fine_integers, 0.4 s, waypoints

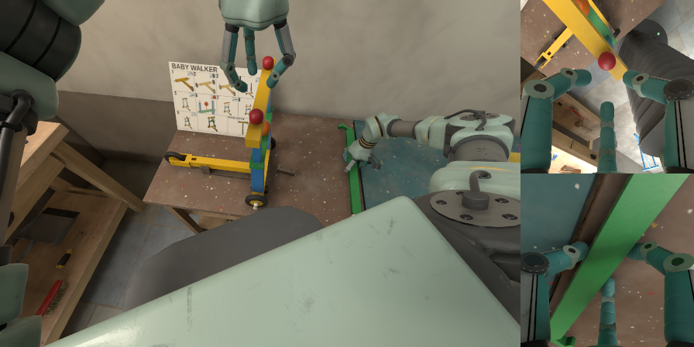R 387 -579 15, 0 0 -100, 52 85 0, 47, tips 0 -32 147, 27 16 146, -27 17 146. L 399 -142 529, 0 -1 -100, -64 -77 0, 42, tips 0 29 146, 25 -14 147, -25 -15 147. Base. Camera 89 -29 742, 48 -19 -86, -37 -93 0
38703,-57872,1495,8484,30247,-64,4747,0,-3226,14714,2674,1648,14636,-2684,1655,14634,39875,-14156,52934,29491,-10691,37,4167,0,2853,14638,2521,-1417,14681,-2517,-1453,14677,0,0,0

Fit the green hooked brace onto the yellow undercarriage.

38674,-57916,3149,8589,30276,16,2796,0,-2287,14360,1976,1088,14360,-2019,979,14432,39865,-14168,52953,29544,-10525,28,4147,0,2863,14636,2541,-1415,14679,-2486,-1483,14680,-11,2,2
